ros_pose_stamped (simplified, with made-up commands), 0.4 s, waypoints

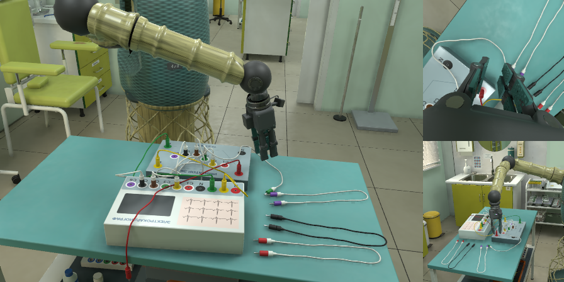R 727 177 121, -1 23 -97, 100 4 0, 30. Camera 1601 -224 664, -85 23 -48, 25 97 2
pose: {position: {x: 0.7265, y: 0.1771, z: 0.1205}, orientation: {x: -0.688, y: -0.716, z: -0.079, w: 0.083}}
gripper: {position: 0.0301}

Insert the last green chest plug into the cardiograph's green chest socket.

pose: {position: {x: 0.7487, y: 0.1940, z: 0.0876}, orientation: {x: -0.506, y: -0.862, z: -0.020, w: 0.030}}
